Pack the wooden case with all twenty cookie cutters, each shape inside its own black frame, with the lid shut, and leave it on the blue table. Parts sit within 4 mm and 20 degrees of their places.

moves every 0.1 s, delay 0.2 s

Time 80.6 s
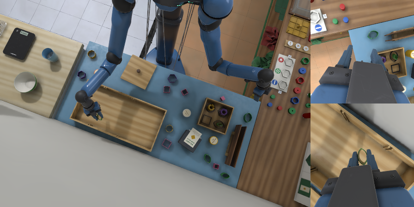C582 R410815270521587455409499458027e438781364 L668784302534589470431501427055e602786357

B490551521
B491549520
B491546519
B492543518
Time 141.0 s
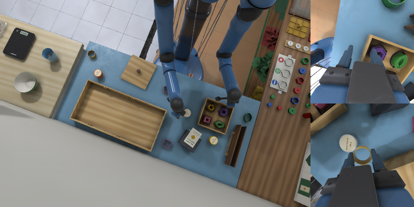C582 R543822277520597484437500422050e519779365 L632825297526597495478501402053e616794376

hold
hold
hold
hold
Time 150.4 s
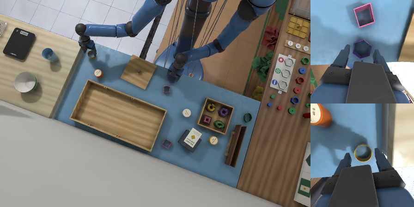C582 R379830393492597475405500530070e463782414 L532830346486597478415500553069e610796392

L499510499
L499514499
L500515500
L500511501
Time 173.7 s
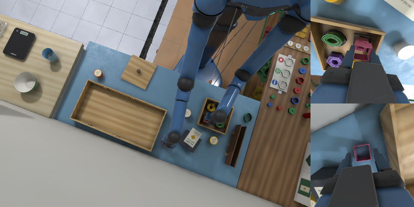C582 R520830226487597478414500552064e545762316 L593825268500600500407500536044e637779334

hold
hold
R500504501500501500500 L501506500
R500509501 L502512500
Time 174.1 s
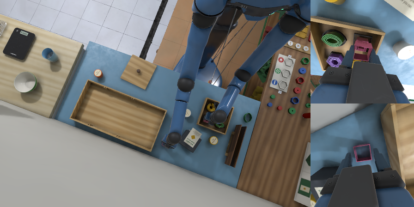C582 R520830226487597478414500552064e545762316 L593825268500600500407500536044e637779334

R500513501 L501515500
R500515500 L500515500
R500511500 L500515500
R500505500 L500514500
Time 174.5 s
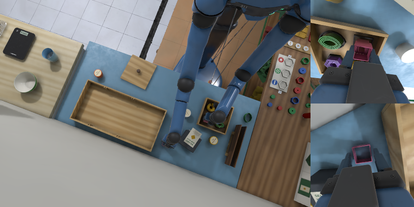C582 R520836226486597478415500552064e544760315 L594832268500600500407500536044e638779334

L500510500
R500500501 L500505500
hold
hold
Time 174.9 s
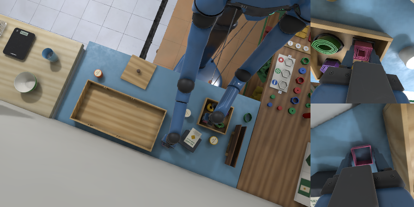C582 R520837226486597478415500552064e544759314 L594836268500600500407500536044e638779335

hold
R501500500500500500460 L500500501500500500512
R501500500500500500460
R500499500500500500460
hold
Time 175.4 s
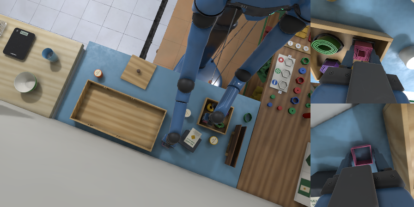C582 R520837226486597478415500552064e544759314 L594836268500600500407500536044e638779335

R500499500500500500490
R500500500500500500490 L500500500
R500497500500500500490 L500497500
R500492501 L500490500
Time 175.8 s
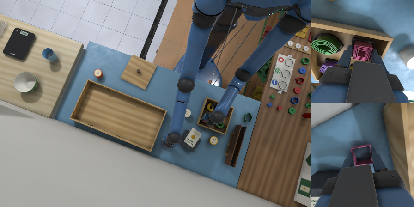C582 R520837226486597478415500552052e544759314 L594836268500600500407500536056e638779335

R503484502 L503481500
R506474504 L508471501
R511465507500499500500 L521472502
R517459510 L540486502500499500500
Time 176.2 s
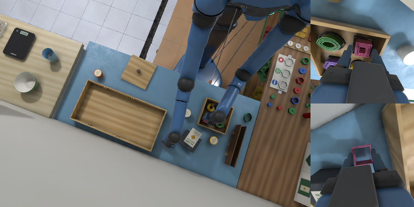C582 R521832226486597478415500552051e545762316 L594830268500600500407500536056e638780335

R527462515501498500500 L553497503500498500505
R536473520501497500500 L557501503500498500500
R542486523500497500500 L556502503500498500500
R545495525500497500500 L555502503501498499500
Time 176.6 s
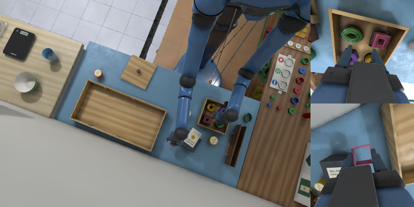C582 R530816231487597477414500550051e549769322 L612825269499600499406500534056e646784338

R546500527501497500500 L554501503500498499500
R546501527501497500500 L555501502499498500500
R546501526501497500500 L555504503
R547501526500496500500 L555507503501498499500
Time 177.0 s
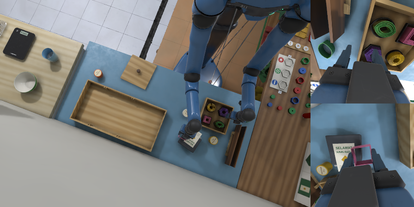C582 R549813243488596477411500546051e558778332 L637825270499600499405500532061e657789344

R547501526500496500500 L551509503
R545503526501497500500 L545511503500498499500
R544509525501497500500 L535509502
R542517524500497499500 L522506501
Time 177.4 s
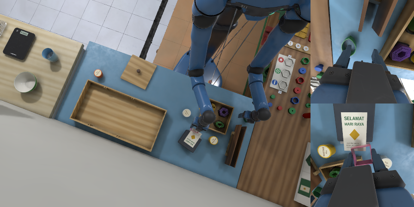C582 R570814254489596476409500542051e565784341 L660829271499600500404499529061e665791348

R537520522500497499500 L512504501
R531519518
R523515513500498500500
R515510509
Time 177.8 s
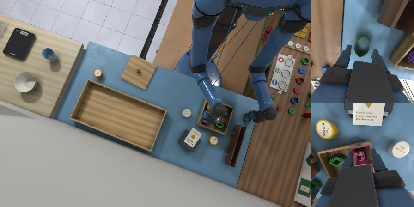C582 R587821264490597476407500538051e570788350 L669831272500600499404500528061e668792350

R508505505
hold
L500499500
R500499500
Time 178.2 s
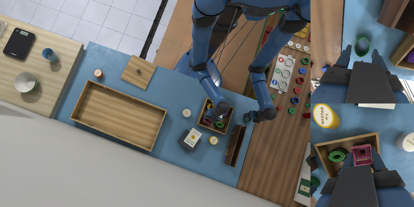C582 R593825267490597476407499536051e572789354 L669831272500600499404500528061e668792350

hold
hold
hold
R500500500 L500500499
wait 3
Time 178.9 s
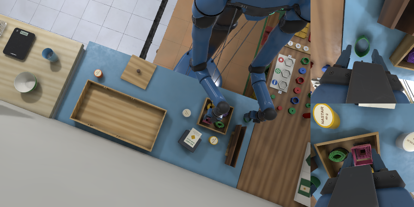C582 R593825267490597476407500536051e572789354 L669831271500600499404500528061e668791350

R500505501 L500504501
R500511502 L500509501501499500500
R500514502 L500513501
R500515500 L500515501
R500515500499499499500 L500511500
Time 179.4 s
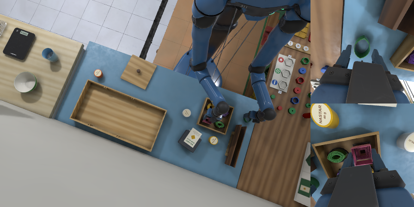C582 R593827268490597476407500536051e572790354 L669833272500600500404500528061e668792350

R500514500 L500506500
R500510500500500500500
R500505501
hold
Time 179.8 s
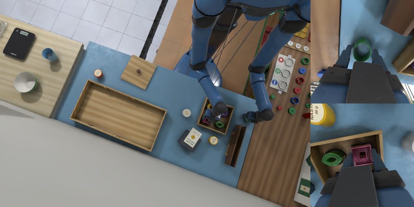C582 R593834268491596475407501536051e571791356 L669838272500600500404500528061e668792350

hold
R500500500
hold
R500500500500500500512 L500499500500500500460
L500500500500500500460
L500500500500500500460
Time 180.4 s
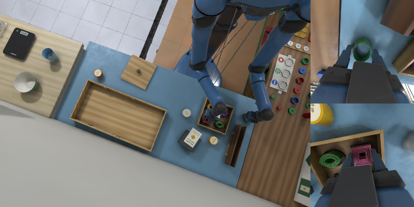C582 R593835268491597476407500536051e571790356 L669838272500600500404500528061e668792351

hold
hold
L500499500500500500460
R500499500 L500498500500500500490
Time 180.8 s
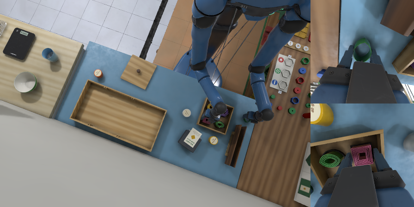C582 R593835268491597476407500536063e571790356 L669838272500600500404500528049e668792350

R500494500 L500494500500500500490
R499488500 L498487500500499500490
R498478502 L493477498499494500500
R494470505500502500500 L487470497498490500500
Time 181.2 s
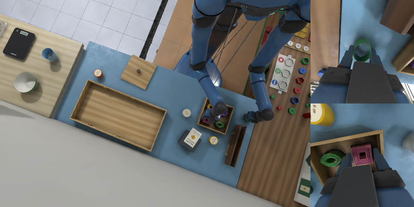C582 R593833268491596475407500536063e571790356 L669835272500600500404500527049e668792350

R479478515501505500500 L483468496495487501500
R464491526502507499482 L481470494492485502500
R457498532502508499500 L479471493490484503500
R455500533502509499500 L478472493490484503500
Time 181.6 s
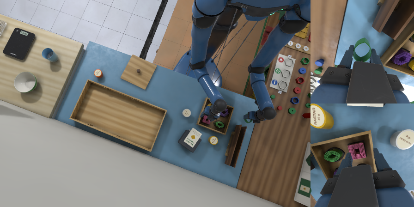C582 R587824272490597477408500540063e570791357 L663824270499600494401500511049e666791349

R456502533502509499500 L478476493492483504500
R456503533503509500500 L478481493495483505500
R456503532503509500500 L478489494498482505500
R457503532502509499500 L477495494500482505500
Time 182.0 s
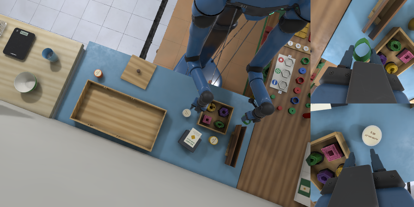C582 R568824287489598481415501552045e563795370 L653812267498598481401495485049e664791349

R457502532502509499500 L476499494502482505500
R456502533502509499500 L476501495503482505500
R456502533502509499500 L476503496504482504500
R456502532502509499500 L477507496505482503500
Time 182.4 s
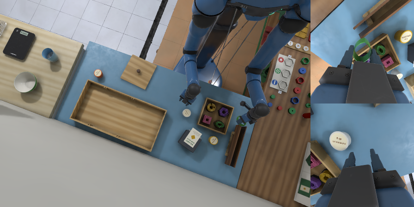C582 R549825301489598485422501563045e560796383 L643810264496598481410488459049e661790345

R456502532503509500500 L478510496506482502500
R456502532503509500500 L479513497508483501500
R456502532502509499500 L479514497508483500500
R456503532502508499500 L480514497508483499500
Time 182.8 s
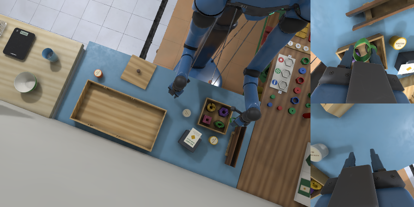C582 R527826317489599490433500574045e562796392 L632815262497599490427491432049e655786339

R456503532502509499500 L479514497506482499500
R456502532502509499500 L478514496504482500500
R456502532502509499500 L479513496502484500500
R456502532502509499500 L482511496500486500500
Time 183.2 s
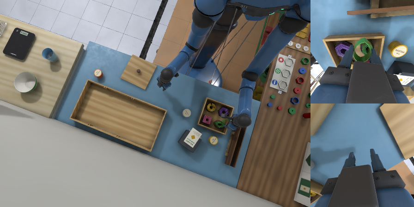C582 R510827330491599493442501581045e564796391 L623821261500600499445499416049e651783334

R456502532502509499500 L487508497499489500500
R456501532502509499500 L492505498499493500500
R456501532502509498500
R457502531501508498500
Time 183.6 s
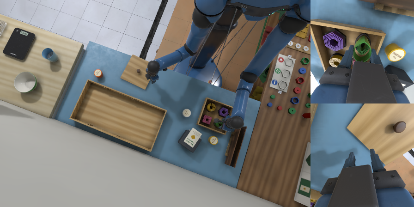C582 R491828344493600496453500589045e560796386 L617825259500600500463500407049e648781332

R462502528501507499500
R468501523501506500500
R478500516501505500500
R487500510501503500500
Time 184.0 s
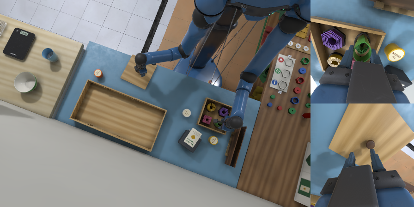C582 R474828357496600498464501593045e550796382 L616825259500600499464499407049e647781332

R494500505501501500500
hold
hold
L500506500501499501500
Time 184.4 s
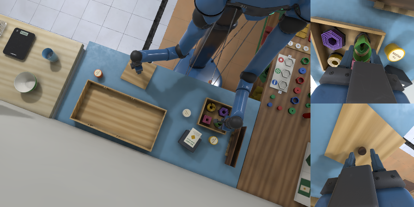C582 R469828360496600499468500595045e544795381 L616825259500600499464500407049e647781332

L499512500
L499514500
L500515501
L500515500
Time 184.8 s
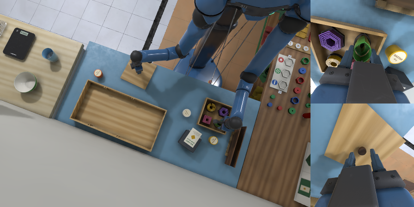C582 R469828360496600499467500595045e544795381 L616829259499600500465500406049e647781332

L500515500
L500510500
L500505501
hold
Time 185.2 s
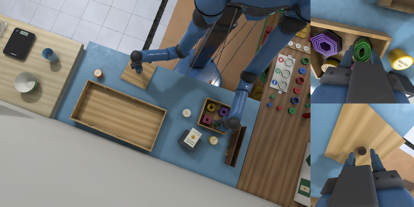C582 R469828360496600499467500595045e544795381 L616836259499600500465500406049e648781332

hold
R501505500501500498500
R502511500501501496500
R501513500
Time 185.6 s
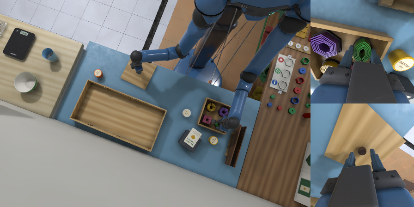C582 R469829360496600499467500595045e544795381 L616836259499600500464500407049e648781333

R500513500500500499500
R500512500
R500511500
R500508500
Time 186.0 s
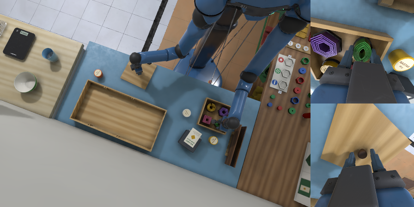C582 R469835360500600500468500595045e544795381 L616836259500600500465500406049e648781333

R500504500
R500502500
hold
hold
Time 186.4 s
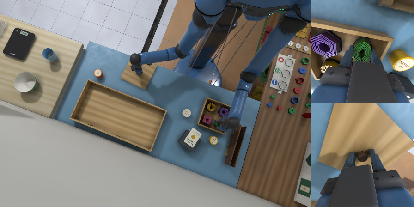C582 R469838360500600500468500595045e545795381 L616836259499600500465500407049e648781333

R500499500500500500460 L500500500500500500512
R500499500500500500460
R500500500500500500460
R500500500500500500461
hold
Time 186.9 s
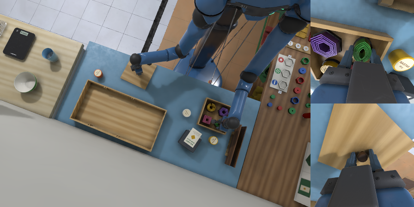C582 R469838360500600500468500595031e545795381 L616836259500600500465500407049e648781333

hold
R500499500 L500499500
R501494500 L500495500
R504488499500499500500 L501489500
R512483493500496501500 L502478500
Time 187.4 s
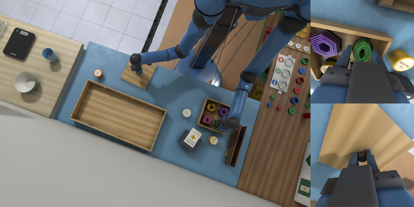C582 R470837360500600500468500595027e545795381 L616835259500600500465500407061e648781333

R523480486499492503500 L506470500
R534480479498488504500 L520468498500501500500
R542483474498486505500 L536472496500502500500
R545485472498485505500 L545476494497502501500
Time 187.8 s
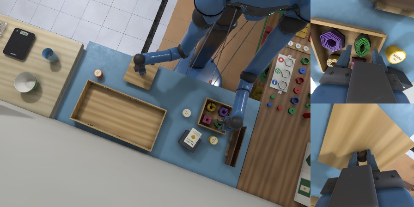C582 R476830356497600499460500592027e549795382 L618825259500600500464500407061e648781332

R546485471497484504500 L548479493494502501500
R545485471496484503500 L549485493494502500500
R545486472496484503500 L550490494495502500500
R545486471496484503500 L551495494497503499500
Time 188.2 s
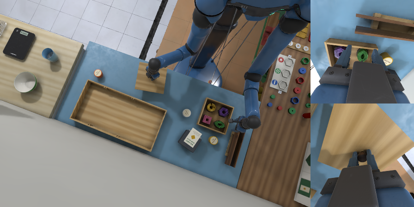C582 R496824343490599494439499580027e562796387 L638815256498600494461493408061e655783333

R546485470496485502500 L552499494500503498500
R547487470496484501500 L552504495502502498500
R547490470496484500500 L551508495504502498500
R547493470497484499500 L550512496506502499500
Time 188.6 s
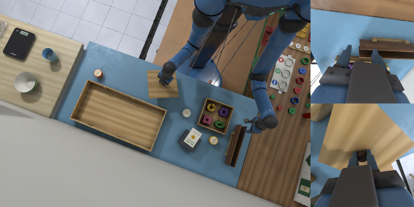C582 R516817330488598486422499563027e567795394 L660814254499600491457492410061e664784333

R548497470498484498500 L547514496506502500500
R549501470499484498500 L541514496504502499500
R549502470500483498500 L534511496
R548503471500483498500 L523508498500501500500
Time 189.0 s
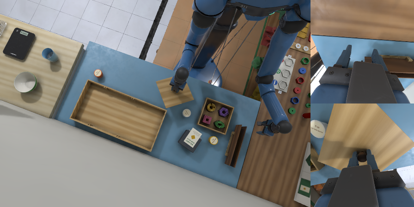C582 R537815317493598480409502542027e564795396 L682819252499600499454499411061e672782329

R548504471501484498500 L514504499
R548504471501484499500 L506501500
R548503471501484500500 L502500500
R548504471502484500500
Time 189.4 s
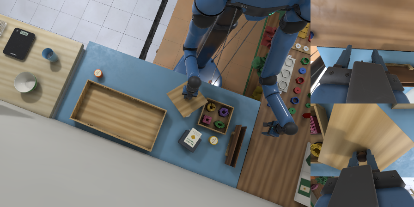C582 R559817304499598481402503518027e560796388 L691822251499600500453500412061e677780328

R548504471503484500500
R548503472504484500500
R548503472504484501500
R547504472505484502500
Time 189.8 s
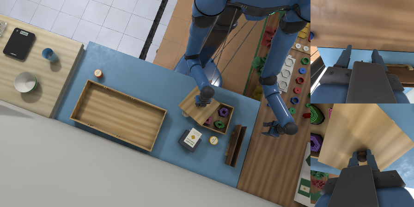C582 R580819292502599485400502494027e562795374 L691823251500600500453500412061e677780328

R546504473507484502500
R541504476507486502500
R534503480506488502500
R523502486504492502500
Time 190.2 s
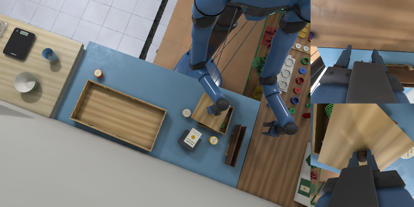C582 R600822280502600495405500470027e571790356 L691823250500600500453500412061e677780328

R514500492501495501500
R506499496
hold
R500499500
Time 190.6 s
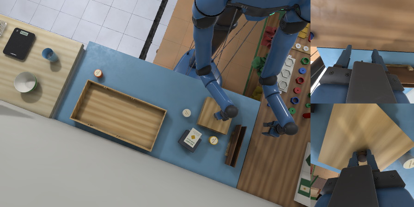C582 R609823275499600500409499460027e578785346 L691823250500600500453500412061e677780328

hold
R500500500
R500504500500500499500
R500508501
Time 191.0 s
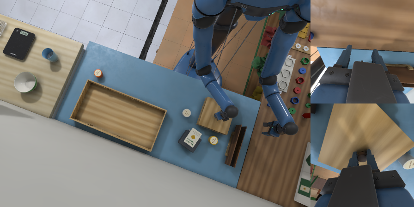C582 R609823275500600500409500460027e578785345 L691823251500600500453500412061e677780328

R499509501
R500508500500501500500
R500505500
R500502500500500500500
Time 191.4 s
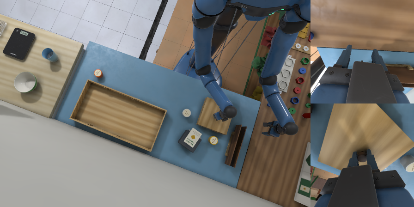C582 R609827275500600500408500460027e577785346 L691823251500600500453500412061e677780328

R500501500
hold
hold
R500500500500500500525
hold
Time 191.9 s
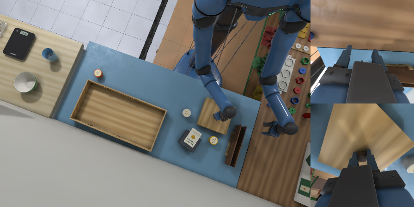C582 R609828275500600500408500460027e577785346 L691823251500600500453500412061e677780328

hold
hold
hold
hold
R500497501
